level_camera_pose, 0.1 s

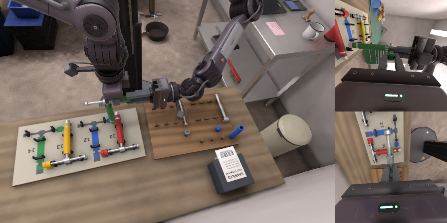R -107 506 309, -2 100 0, -23 0 97, 7. L -63 508 320, -97 0 -24, 0 -100 0, 20. Base. Camera 1522, 10 87 48, 99 -11 0
R473627327498600500477500597007 L484627330403500476500400500020 B500500500

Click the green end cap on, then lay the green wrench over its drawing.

R475626328500600500477500597000 L486626330403499476501400500000
